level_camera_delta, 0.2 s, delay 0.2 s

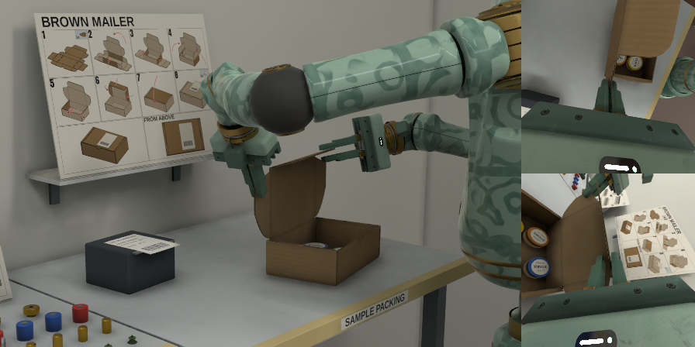R 134 272 1645, -94 17 -29, -21 -97 11, 13. L -2 312 1476, 25 89 38, 86 -2 -51, 2. Base. Camera 1280, 0 19 98, 100 -1 0

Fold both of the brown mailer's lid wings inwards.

R505479509475500455520 L500500500499500500501 B500500500
